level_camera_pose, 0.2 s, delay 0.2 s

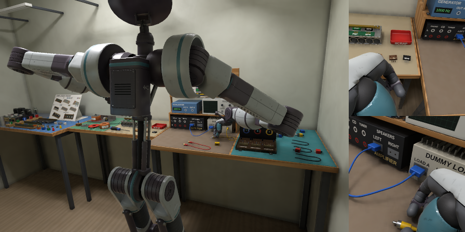R 260 528 1428, -38 92 2, 7 0 100, 10, tips 24 37 134, 26 79 135, 9 54 92. L -342 341 1411, 46 80 -39, -23 -32 -92, 22, tips 24 -29 133, 25 -88 135, 9 -54 93. Base. Camera 1383, -1 24 97, 100 6 0
R565632607462592502507500600010t500500500i500500500m500500500 L415585603546580461477468408022t500500500i500500500m500500500 B500500500

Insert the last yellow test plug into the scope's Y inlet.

R565636607462592503507500600010t501499500
